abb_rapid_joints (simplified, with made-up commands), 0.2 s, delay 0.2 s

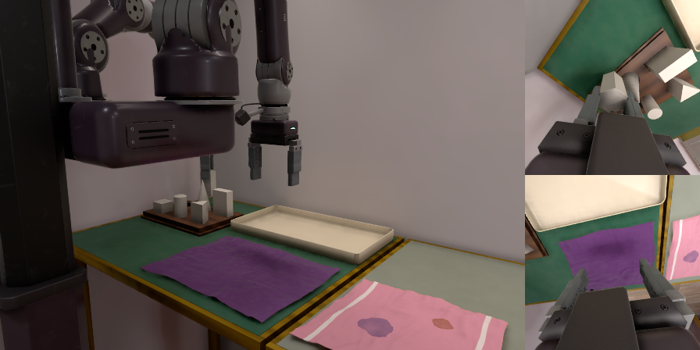R joints -15 20 33 119 0 9 15, 330 -118 194, 0 0 -100, 0 -100 0, 94. L joints 13 52 24 72 1 32 -68, 507 293 126, -1 -1 -100, -81 -59 1, 43. Torso joints 821. Base. Camera -338 -641 361, 75 63 -19, 64 -77 0
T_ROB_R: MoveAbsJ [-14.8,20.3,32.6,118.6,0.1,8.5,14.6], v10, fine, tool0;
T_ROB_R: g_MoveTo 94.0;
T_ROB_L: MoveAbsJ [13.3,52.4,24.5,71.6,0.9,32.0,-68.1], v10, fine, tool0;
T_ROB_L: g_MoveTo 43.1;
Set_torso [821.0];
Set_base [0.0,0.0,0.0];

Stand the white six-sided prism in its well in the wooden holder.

T_ROB_R: MoveAbsJ [-14.8,20.3,32.6,118.5,0.1,8.5,14.7], v10, fine, tool0;
T_ROB_L: MoveAbsJ [19.7,49.5,27.2,75.7,0.5,27.9,-57.5], v200, fine, tool0;
T_ROB_L: g_MoveTo 33.5;
